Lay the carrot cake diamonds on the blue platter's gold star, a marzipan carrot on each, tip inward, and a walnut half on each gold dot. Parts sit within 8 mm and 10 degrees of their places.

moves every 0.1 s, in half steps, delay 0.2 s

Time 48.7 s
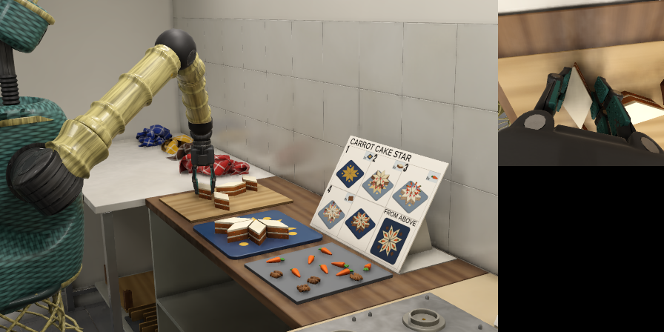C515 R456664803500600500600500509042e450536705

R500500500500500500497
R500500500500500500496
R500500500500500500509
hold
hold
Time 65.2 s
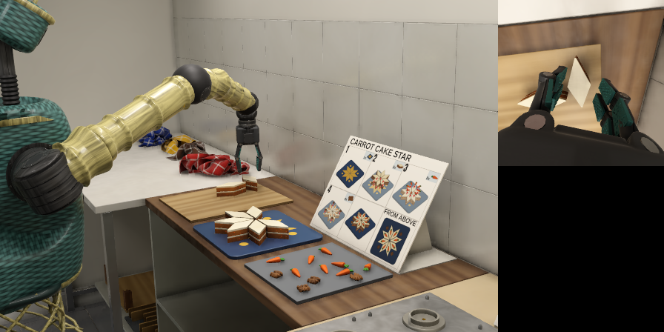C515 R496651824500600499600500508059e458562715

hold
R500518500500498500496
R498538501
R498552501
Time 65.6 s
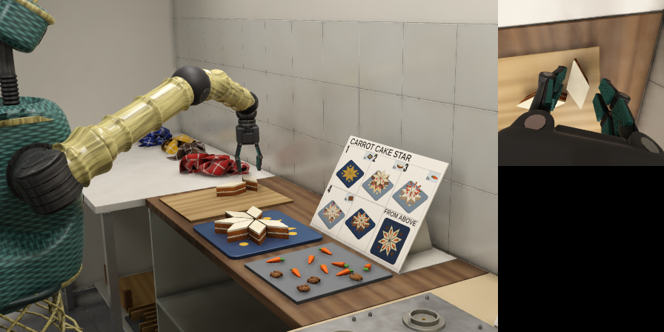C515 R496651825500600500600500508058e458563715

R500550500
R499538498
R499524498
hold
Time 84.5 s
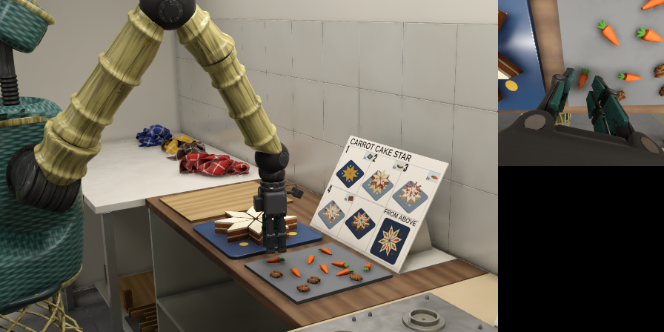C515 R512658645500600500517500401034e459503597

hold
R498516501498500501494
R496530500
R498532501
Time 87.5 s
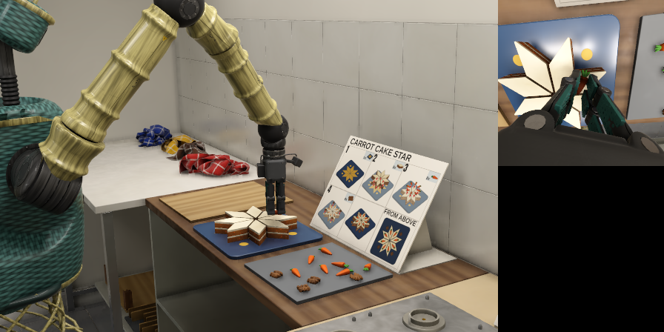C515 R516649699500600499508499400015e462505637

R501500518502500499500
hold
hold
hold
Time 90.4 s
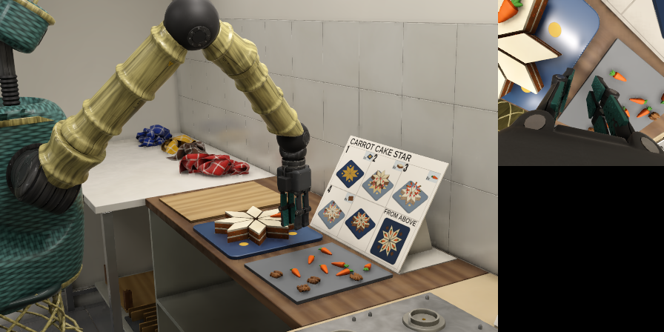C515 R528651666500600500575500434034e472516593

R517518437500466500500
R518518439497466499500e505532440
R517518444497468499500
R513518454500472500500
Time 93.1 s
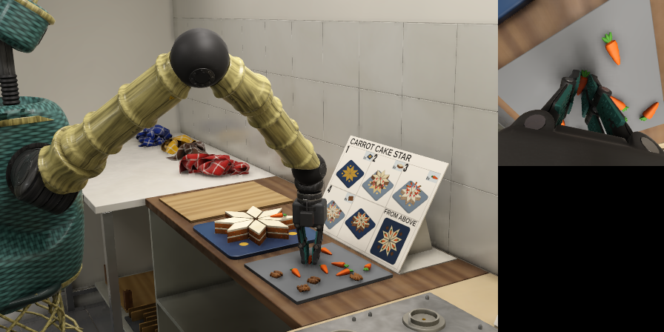C515 R536665643500600500596500473015e476530571

R479450556498512501500
R474452579498514501500e494464554
R472462592500516500500e499468563
R469472596500516500500e502470572
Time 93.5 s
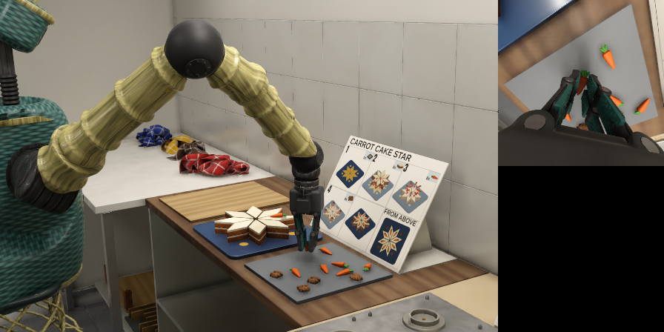C515 R533655652500600500594500467015e473523579

R468480597500516500500
R467488599501516502500
R466490602503516501500
R467496599502518499500e501484587
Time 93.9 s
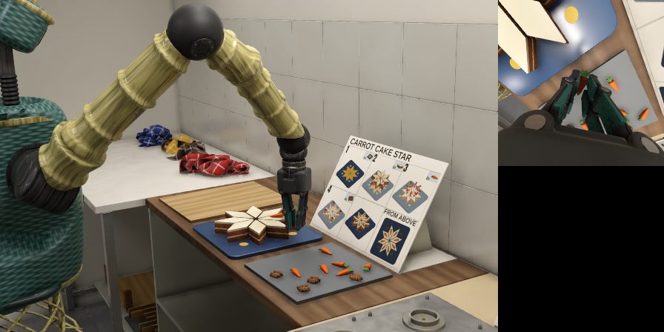C515 R526650672500600499590500456015e474517597

R467498599500518500500e501488587
R468498601500516500500e499492588
R467500599503516501500e497492587
R469500591503514501500e494494579
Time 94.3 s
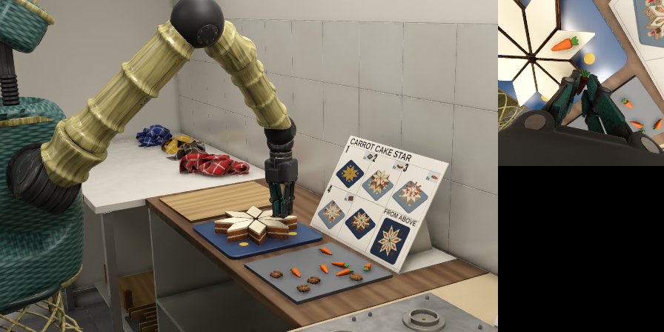C515 R518649694500600499583500444015e473514617

R476500578502512499500e493498568
R481500559500510500500e494500550
R487498537500506500500
R494498517
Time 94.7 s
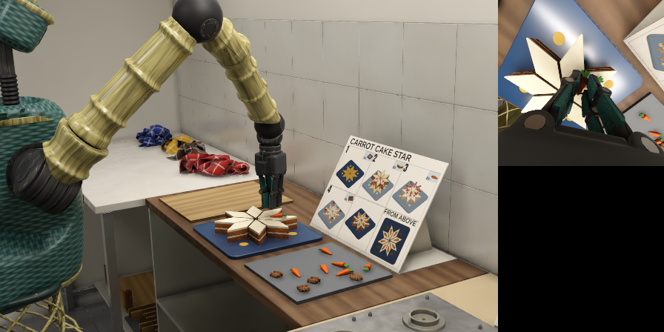C515 R512649713500600499577500436015e472513632

R499500505503502501500
hold
hold
R499514498
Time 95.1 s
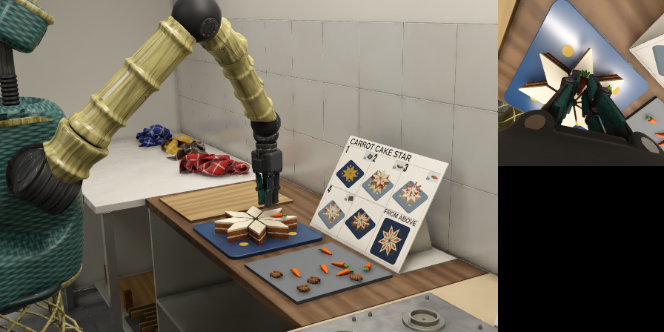C515 R511649716500600500575500434015e472513634

R499528498
R500532500
R500524500499500498508
R498512501
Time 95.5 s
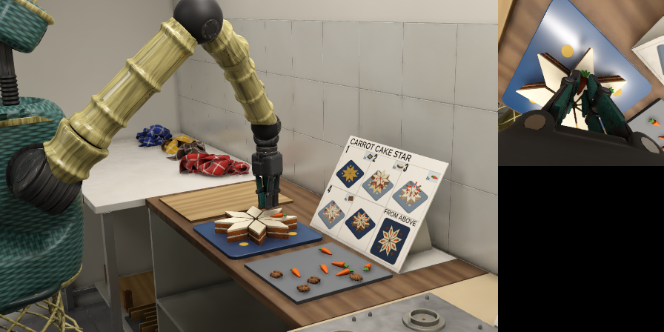C515 R511653716500600500575501434015e473515636

R498502501500500500500
hold
hold
hold
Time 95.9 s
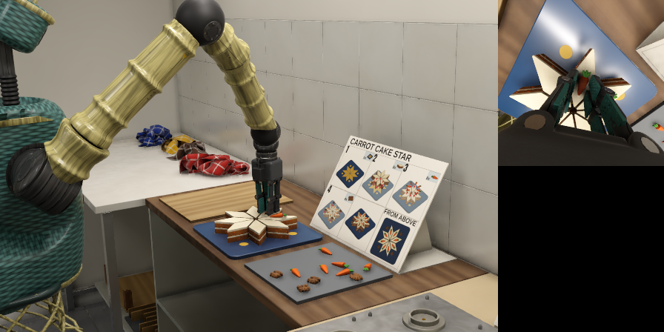C515 R511656716500600500575500434023e473515637

hold
hold
R500484500
R501470495500498500500
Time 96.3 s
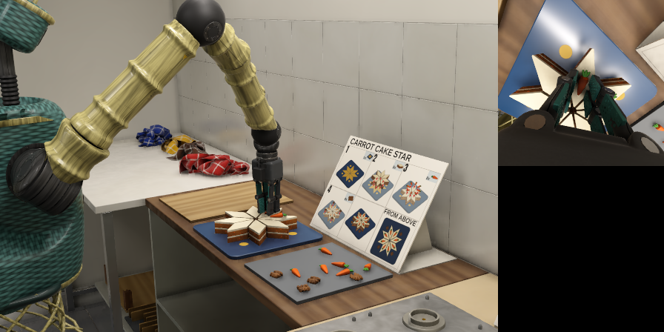C515 R511656716500600500575500434023e473515637

R512468465500488500500
R523474432500480500511e506498418
R533486408500474500500e513506398
R536496397500472500500e512512396
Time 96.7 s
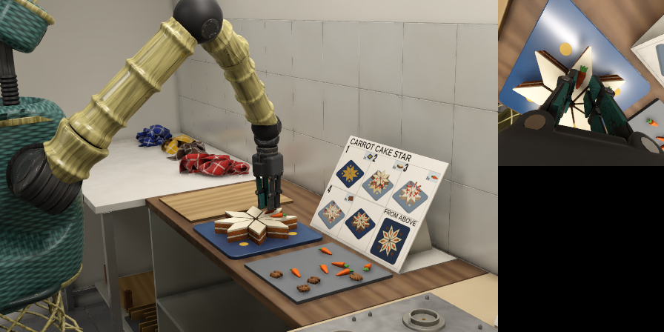C515 R513650711500600500579500439023e473513627

R536498397500470500500e508516397
R534498398498470501500e506520398
R534500398497470499500e503522400
R537502396499470498500
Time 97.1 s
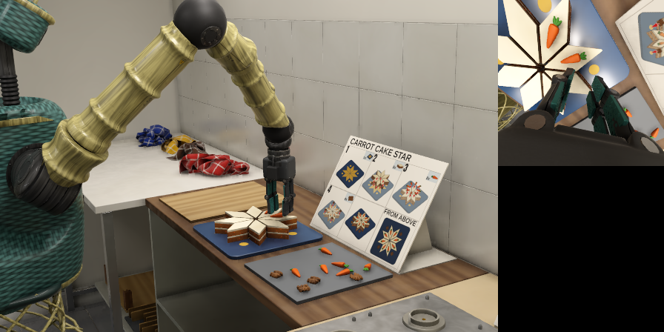C515 R521649690500600501590500457034e475517604

R537502399500472500500
R534502398498472501500e494532404
R534508398497470499500e493536407
R537514399499470498500e492538413
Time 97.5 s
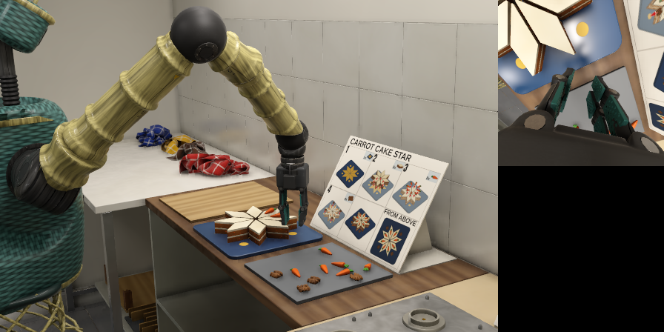C515 R529649667500600501598501478034e475523581

R537520399499472498500e490542418
R535522404497472499500e491546424
R530526411498474501500
R527524422500476500500
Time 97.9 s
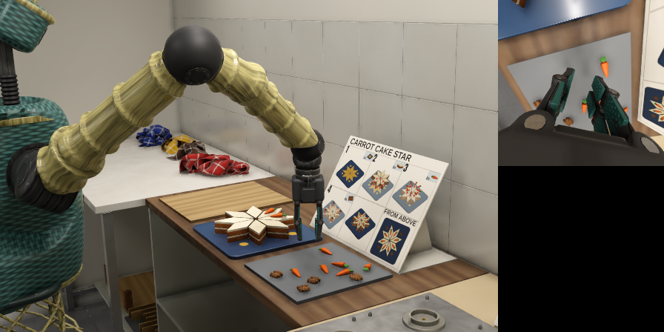C515 R537653644500600501600500500034e473533562

R520518442499482498500
R513512463497488499500
R506506483
R501500497
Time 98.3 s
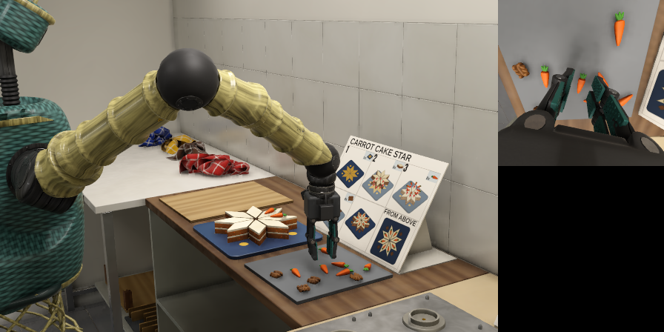C515 R543658629500600501599500517034e471540552

hold
hold
hold
hold
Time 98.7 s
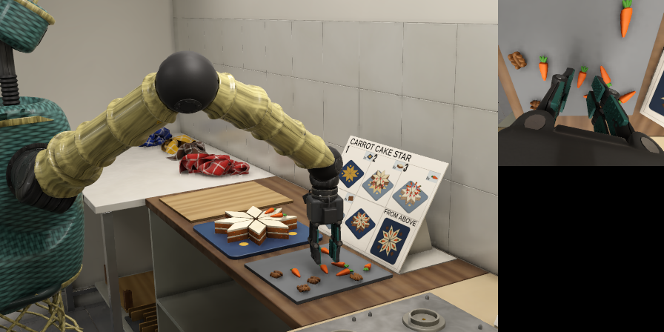C515 R543658627500600500598500518034e471540552

hold
R498498504
hold
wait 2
R500516500500500500494e505510497
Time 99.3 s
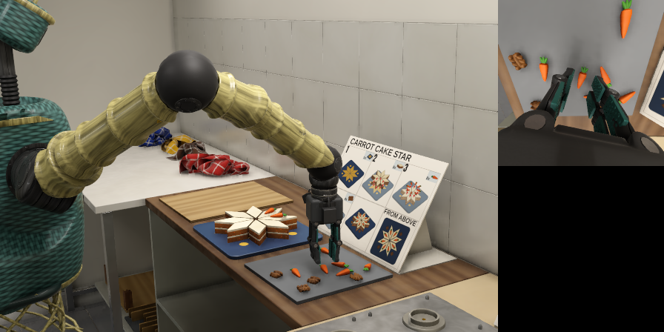C515 R543658628500600500598500518034e471540553

R499532498e511516499
R499534498e511514503
R500526500
hold
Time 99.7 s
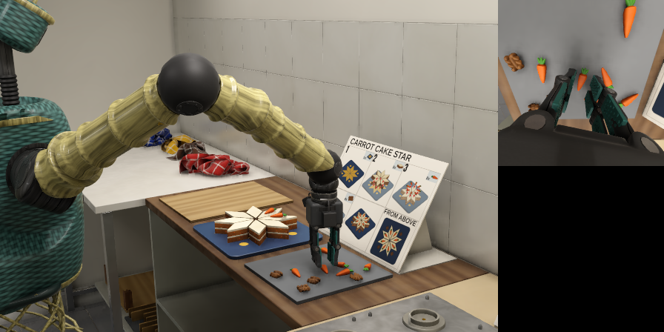C515 R543663628499600500598501518028e473542553

R499502503
hold
R498500501500498500485
hold
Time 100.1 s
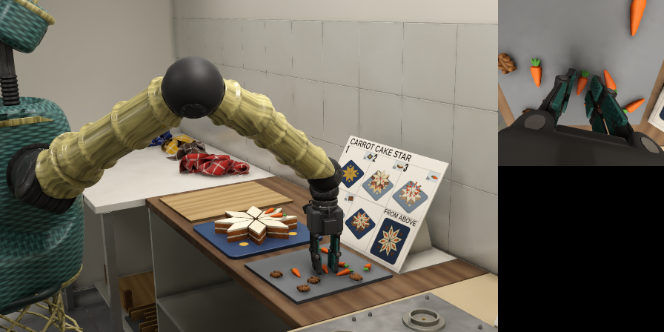C515 R543665628500600500598500518028e474543554

hold
hold
hold
hold
hold
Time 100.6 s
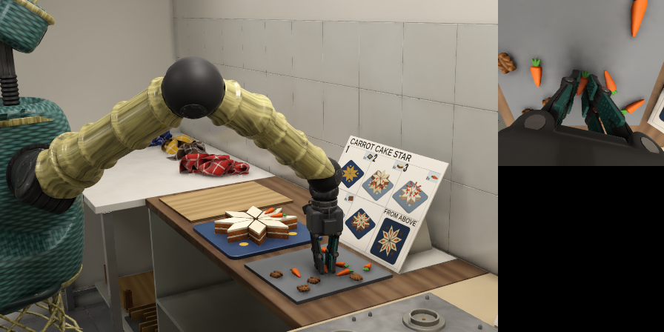C515 R543665628499600500598501519015e474543553

R498482501
R497466506
R486454529499502498500
R475448553499504498500e494468522
R466452577500504500500
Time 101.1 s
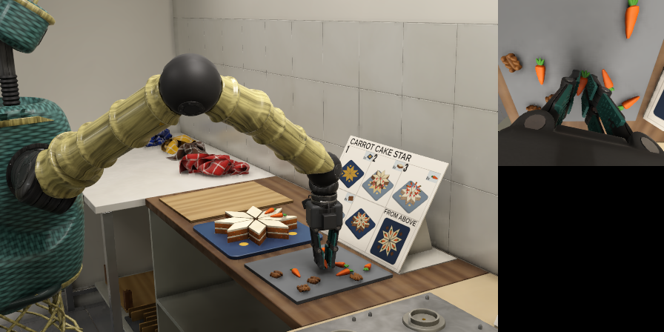C515 R542660630500600500598500518015e472539554

R458464588
R457472594500502500500e510462561
R456478596500504500500e511468563
R456486596e514472568
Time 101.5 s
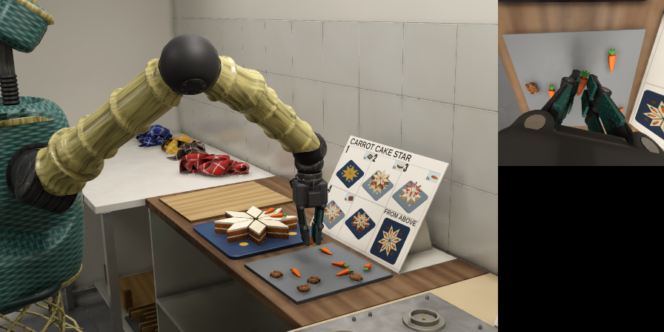C515 R533651648500600499599500516015e473531565

R454492597501504502500e514474573
R455496599e514474577
R457500598503504501500e513478580
R455500599e512480581
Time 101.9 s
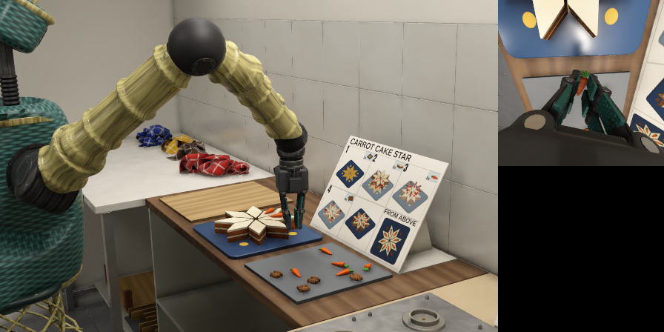C515 R523649669500600499599500513015e476524582

R454500597502502499500e510482582
R456498596500504500500e506484584
R456500596e505488585
R455500599503504501500e503490586
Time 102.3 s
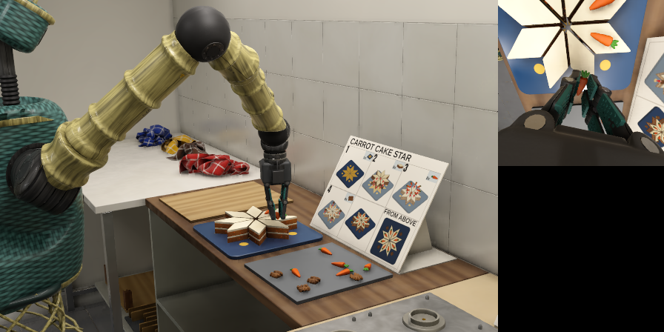C515 R513649690500600499599500510015e477520601

R456500596e500490585
R459498590502504499500e499492579
R466500577
R474500556
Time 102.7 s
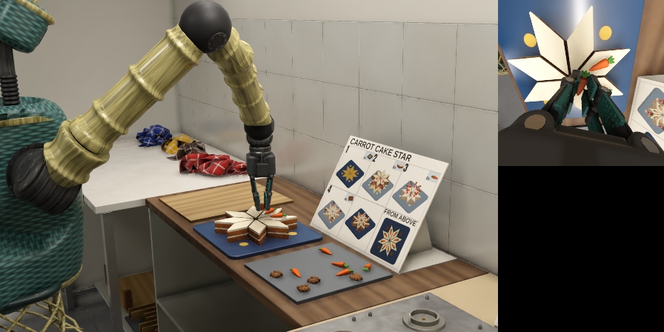C515 R504649711500600499600500508015e477517620

R482500538501502502500
R492498518
R499498505
hold
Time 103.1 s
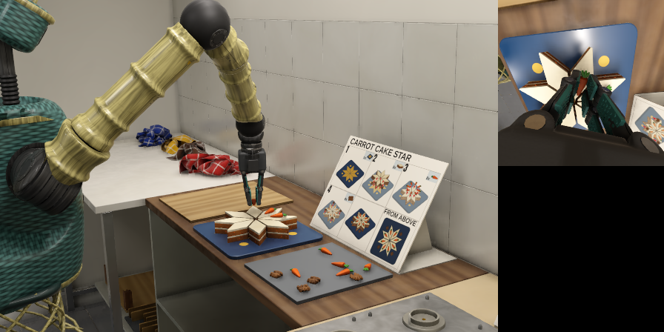C515 R499649720500600499600500507015e476517629

hold
hold
hold
hold
R499500498
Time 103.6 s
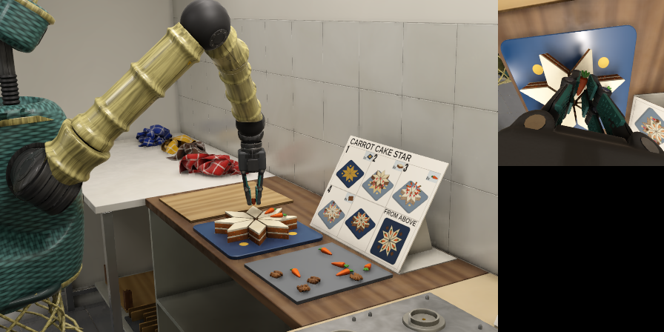C515 R499649720500600500600500507015e476517628

hold
R500500500
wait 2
R500516500
R500530500
R501532502500498500500
R501524502500498500508
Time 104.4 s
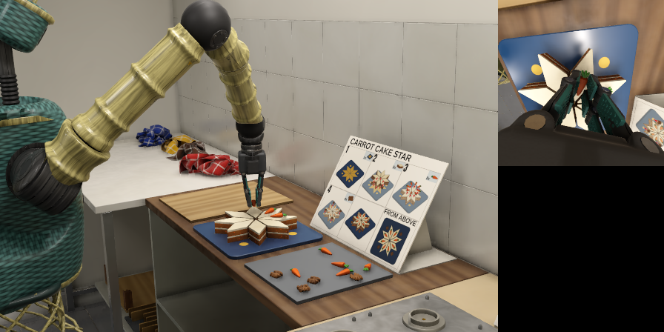C515 R500653720500600500600500506015e477518630

R498512501
hold
hold
hold
